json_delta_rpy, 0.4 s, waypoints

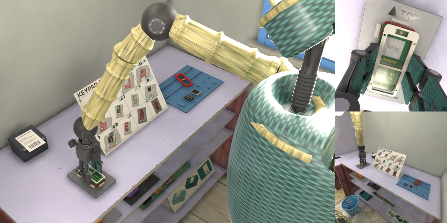R 734 138 52, 1 3 -100, -7 -100 -3, 46. Camera -106 826 1264, 43 -62 -65, -82 -58 1

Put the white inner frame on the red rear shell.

{"arm": {"position": {"x": -0.4, "y": 3.2, "z": -4.8}, "rotation": {"roll": 0.0, "pitch": 0.1, "yaw": 0.0}, "grip": 0.33}}
